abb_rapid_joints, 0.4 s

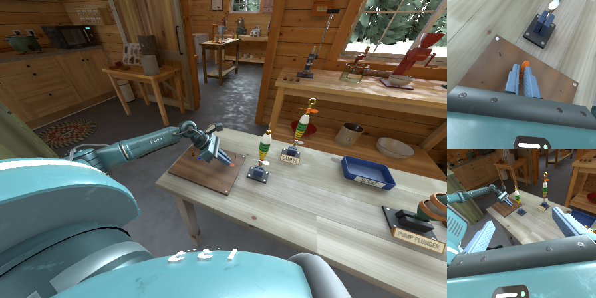R joints 1 54 61 130 -54 89 -15, 288 -308 363, 54 79 -28, 83 -56 3, 110. L joints 35 58 -42 98 -84 58 -48, 493 228 28, 27 -64 -71, -92 -40 1, 11. Torso joints 350. Base. Head 28 41. Camera 104 40 473, 66 35 -66, 47 -88 0
T_ROB_R: MoveAbsJ [1.2,53.7,61.1,129.9,-54.3,88.6,-14.8], vmax, fine, tool0;
T_ROB_R: g_MoveTo 110.0;
T_ROB_L: MoveAbsJ [35.1,58.5,-42.2,98.1,-84.1,58.0,-47.5], vmax, fine, tool0;
T_ROB_L: g_MoveTo 10.6;
Set_torso [349.8];
Set_base [0.0,0.0,0.0];
Set_head [28.0,41.3];

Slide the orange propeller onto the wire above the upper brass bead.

T_ROB_L: MoveAbsJ [43.3,59.7,-40.6,105.3,-84.7,64.5,-35.4], vmax, fine, tool0;
T_ROB_L: g_MoveTo 0.0;
Set_base [0.0,0.1,0.0];
Set_head [27.8,41.3];
